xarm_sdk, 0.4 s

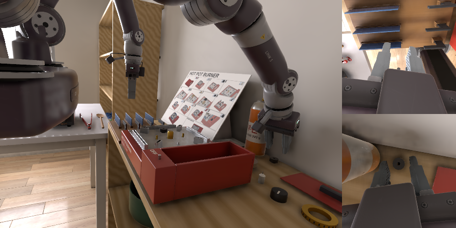R 703 -112 59, 44 17 -88, 34 -94 -1, 36. L 349 301 151, -1 0 -100, -26 -97 0, 30. Base. Camera 158 -492 262, 41 88 -22, 91 -41 7
right.set_servo_cartesian([703.4, -111.6, 59.1, -179.6, -27.8, 20.0])
right.set_gripper_position(325)
left.set_servo_cartesian([348.8, 300.8, 150.8, -179.9, 0.5, -14.8])
left.set_gripper_position(268)
base.move(0.0, 0.0, 0.0)

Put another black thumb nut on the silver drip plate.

right.set_servo_cartesian([703.5, -110.8, 52.0, -179.7, -28.2, 19.9])
left.set_servo_cartesian([348.6, 301.0, 150.7, -179.9, 0.5, -14.8])
base.move(0.1, 0.0, 0.0)
